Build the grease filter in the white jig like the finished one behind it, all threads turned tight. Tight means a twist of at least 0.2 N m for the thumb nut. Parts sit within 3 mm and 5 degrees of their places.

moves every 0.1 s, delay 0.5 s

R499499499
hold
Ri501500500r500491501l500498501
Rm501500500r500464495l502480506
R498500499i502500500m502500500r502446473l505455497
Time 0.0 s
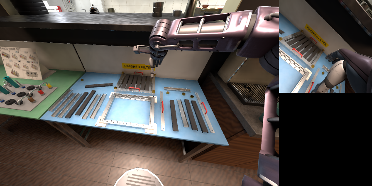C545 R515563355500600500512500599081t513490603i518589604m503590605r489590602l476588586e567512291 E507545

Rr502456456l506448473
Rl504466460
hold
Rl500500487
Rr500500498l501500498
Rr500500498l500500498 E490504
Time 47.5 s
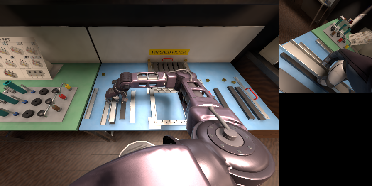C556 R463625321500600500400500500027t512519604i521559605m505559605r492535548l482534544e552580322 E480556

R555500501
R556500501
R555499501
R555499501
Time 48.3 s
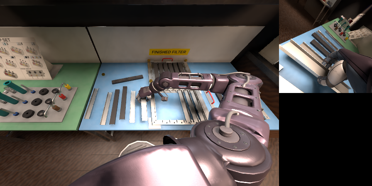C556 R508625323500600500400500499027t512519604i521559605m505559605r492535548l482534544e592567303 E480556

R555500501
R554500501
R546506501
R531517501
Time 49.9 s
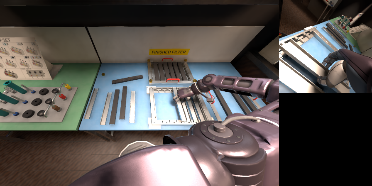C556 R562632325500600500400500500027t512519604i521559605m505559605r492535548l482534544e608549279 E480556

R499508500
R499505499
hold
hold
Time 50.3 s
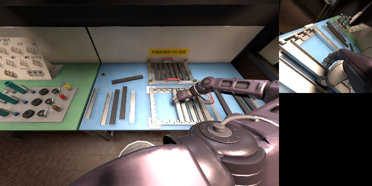C556 R562635324500600501400500502027t512519604i521559605m505559605r492535548l482534544e608550280 E480556

R499499500
hold
hold
hold
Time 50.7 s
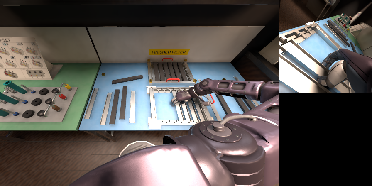C556 R562638324500600501400500502027t512519604i521559605m505559605r492535548l482534544e607551281 E480556

R499499501
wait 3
Rt501508498i499496499m500497499
Rt500501500i500499500m500499500
Rt500498500i500502500m500502500
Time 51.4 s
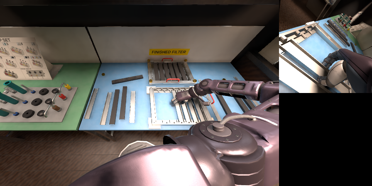C556 R562639325500600501400500502027t512519604i521559605m505559605r492535548l482534544e607551282 E480556

Rt500497500i500504500m500504500
Ri500503500m500503500
Rt500498500m500501500
Rt500498500
hold
Rt500497500
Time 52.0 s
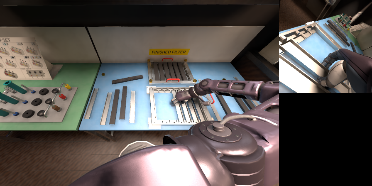C556 R562638325500600501400500502031t512517604i521560605m505561605r492535548l482534544e607552282 E480556

hold
R499496499
R499490499t500496500
R495484500
R486481500t500499500i500501500r500500502l500500501
R471484501t500501500m500501500r500498503l500499504
R455491502r500499505
R445497503
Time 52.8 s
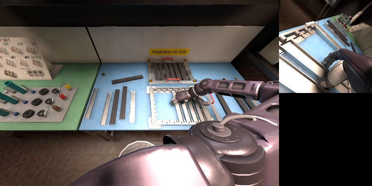C556 R562638325500600501400500501034t512516604i520563605m505563605r492535548l482534544e607551281 E480556

R441500503r500499503
R441499502500500500500r500500502l500500501
R441499502r500500502l500500501e480523531
R441499502i499500500e476522533
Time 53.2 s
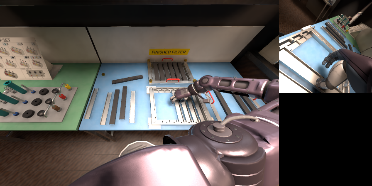C556 R557632325500600501400500502037t512514604i521563605m505563605r492534549l482534545e607549281 E480556

R441499502l501500501e472521534
R442500501r500500501l501500501
R441499501
R441499502500500501500l500500501
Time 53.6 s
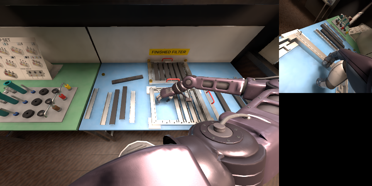C556 R534631326500600501400500501037t512514604i521564605m505564605r492533554l482533548e603558290 E480556

R441499502
R441499501
R441499501500499500500
R441500502
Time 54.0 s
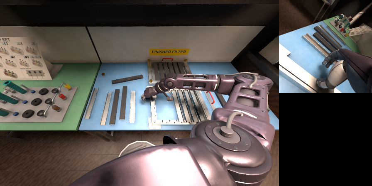C556 R511631326500600501400500501037t512514604i520564605m505564605r492534555l482533549e592567303 E480556

R442499502
R443499501e447506514
R443499501
R442499502
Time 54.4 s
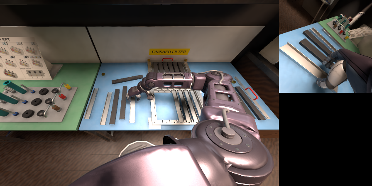C556 R487630327500600500400500501037t512514604i520564605m505564605r492533556l482533550e574575315 E480556

R441500502
R442500502
R442499501
R447501501
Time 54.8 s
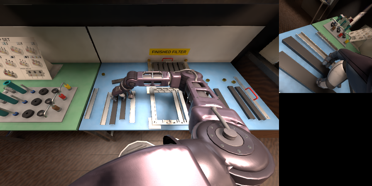C556 R464630328500600500400500500037t512514604i520564605m505564605r492533556l482533550e552580322 E480556

R456505501
R470506501
R486504500
hold
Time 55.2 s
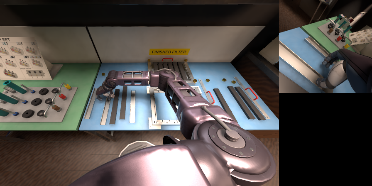C556 R440630329500600500400500500037t512514604i520564605m505564605r492533556l482533550e529581324 E480556

hold
hold
hold
hold
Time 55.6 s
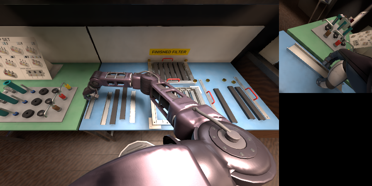C556 R422632329500600500400500500037t512514604i520564605m505564605r492533556l482533550e510581319 E480556

hold
R501500499
hold
hold
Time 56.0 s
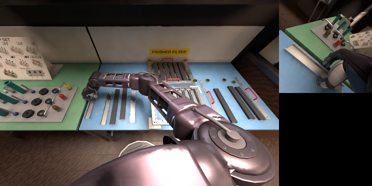C556 R421632330500600500400500500037t512514604i520564605m505564605r492533556l482533550e509582319 E480556

hold
Rt500511500i500490500m500490500
Rt501504500i500498500m500498500r500500499
Rt500503500i500496500m500497500r500501500
Rt500503500i500495500m500496500
Rt500503500i500495500m500495500
Ri500496500m500495500
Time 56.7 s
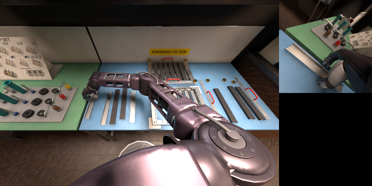C556 R421632330500600500400500500037t512514604i520564605m505564605r492533556l482533550e509582319 E480556

Rt501500500m500499500r500499500
Rt501505499i500496499m500498499r500500499
Rt500503500i500499500m500499500r500499500
Rt500503499i500498499m500498499
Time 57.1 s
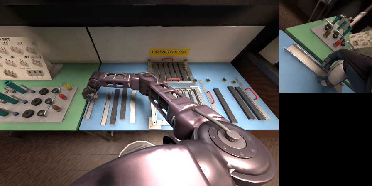C556 R421632330500600500400500500026t512520604i520558606m505559605r492534555l482533550e509582319 E480556

Rt500507498i500496499m500495499r500500498l500500498
Rt500499500i500501500m500501500r500501500l501500500
R500504499500499500500t499498501m500502501l500500501
R500512499r500500501l500500501
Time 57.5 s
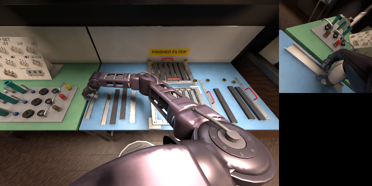C556 R421632330500600500400500500016t513524604i520552605m505554605r492534555l482533550e509582319 E480556

R500517499
R500518499
R500514499
hold
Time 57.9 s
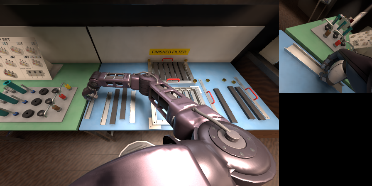C556 R421633330500600500400500500011t513528603i520551605m505552604r492534555l482533549e509582319 E480556

hold
hold
hold
Rt500505500i500496500m500496500
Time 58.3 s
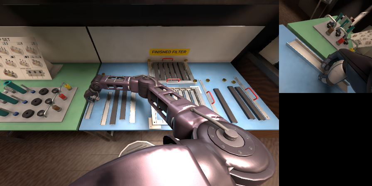C556 R421639330500600500400500499016t512525604i520553605m505554605r492534555l482533550e509584317 E480556

hold
Ri500496500m500496500
Rt500504500i500495500m500496500
Rt500504500m500496500
Rt500504500i500495500m500496500
Rt500504500i500495500m500495500
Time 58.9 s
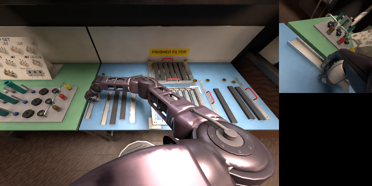C556 R421640330499600500400499499014t512525604i520553605m505552605r492534555l482533550e508585317 E480556

Rt500504500
Rt501508497i499496498m500497498
Rt503524488i497489494m499490493r500500498l500500498
R500495499t506536477i495483490m498484489l501500498
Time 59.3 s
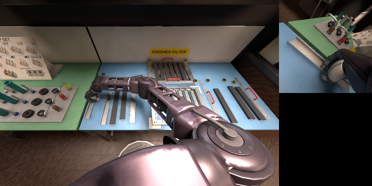C556 R422640330500600500400500499003t512531604i520547605m505547605r492534555l482533550e508585317 E480556

R500485499t506537474i495481489m497482488r500500497e502490506
R501472499t506537475i494480489m496481488l501501498
R502461499m497480487r500500498
R512459498500500501500t507535476r500500498l500500498
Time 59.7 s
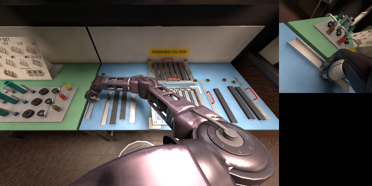C556 R421640330500600500400500499000t512533605i520544606m506544606r492534555l482533550e508585317 E480556

R529466498500499502500r500500498l500500498
R545479497500499502500
R554491497499499503500r500500498l500500498
R557498496499499503500e562502504
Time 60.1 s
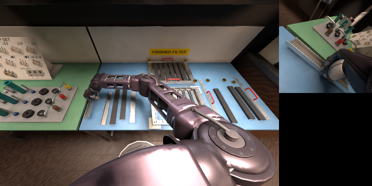C556 R422635330500600500400500499000t512536603i520544605m506544605r492534553l483533548e510582319 E480556

R558500496499499503500e563500499
R559501496499498503500m498480486r499501498l500501499e564499494
R560501496499498503500e563497489
R559501495499499503500
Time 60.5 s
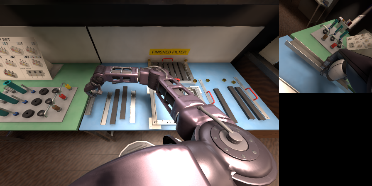C556 R432621329497600501400497499000t512536603i520544605m506544605r492534550l482534545e523578324 E480556

R558500495499499504500
R558500496500498504500
R558500497500498503500
R558501496499499503500
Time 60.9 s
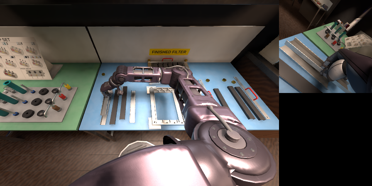C556 R455621328492600500400492497000t512536603i520544605m505544605r492534549l482534544e547578324 E480556

R558501496499499503500
R558501497500499503500
R558501497500499503500
R558500497500499503500
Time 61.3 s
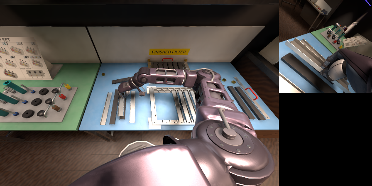C556 R478621327487599500401487495000t512536603i520544605m505544605r491535548l482534543e572575317 E480556

R557500497499498504500
R554504497499498503500
R546512498500499503500
R533520498
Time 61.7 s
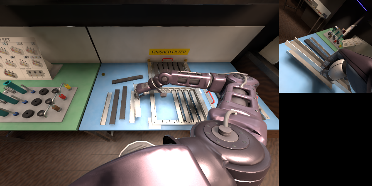C556 R502621326482598499402482494000t512536603i520544605m505544605r491535548l482534543e591568304 E480556

R517526499
R505522499i494479488m498479485r500501499l500501499
R500512500
hold
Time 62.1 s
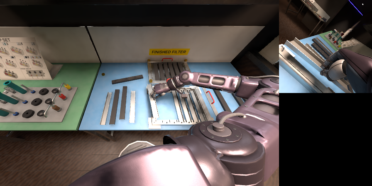C556 R525622325477597498403477492000t512536603i520544605m505544605r491535548l482534543e602559290 E480556

hold
hold
hold
hold
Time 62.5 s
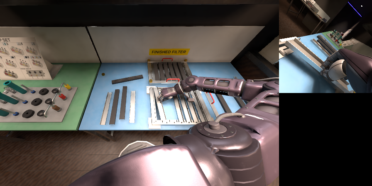C556 R534631325476597498403475492000t512536603i520544605m505544605r491535547l482535543e604559288 E480556

R498499500
hold
R498499500
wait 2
R499500499500502501500
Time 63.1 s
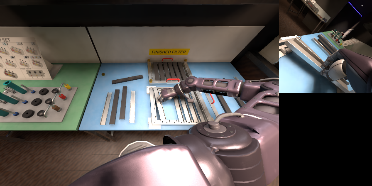C556 R534631325476597498403476492000t512536603i520544605m505544605r491535547l482535542e603559288 E480556

R499501498500504501500
R499502498500505501500
R499503498500505501500
R499503498500505501500
R499502498500504500500t507534477r500501500
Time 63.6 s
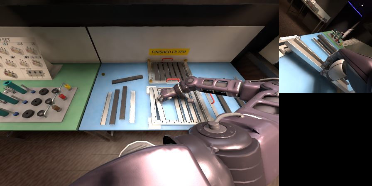C556 R534631325476597498403476492000t512536603i520544605m505544605r491535547l482535542e603559289 E480556

R499500498500502500500
hold
hold
hold
